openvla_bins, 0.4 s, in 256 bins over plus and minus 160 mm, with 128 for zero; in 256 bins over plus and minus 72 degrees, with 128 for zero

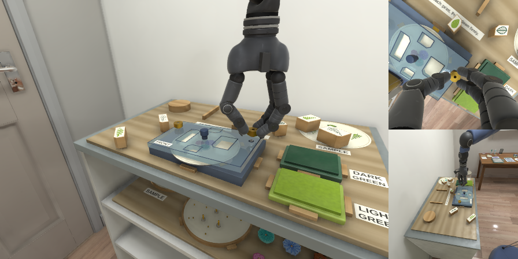R 124 -7 423, 4 90 43, 100 -3 -3, 12, tips 0 -17 175, 15 18 177, -15 18 177. Camera 276, -5 -90 -43

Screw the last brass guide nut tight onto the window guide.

129 132 129 128 128 128 0 128 128 128 128 128 128 128 128 128
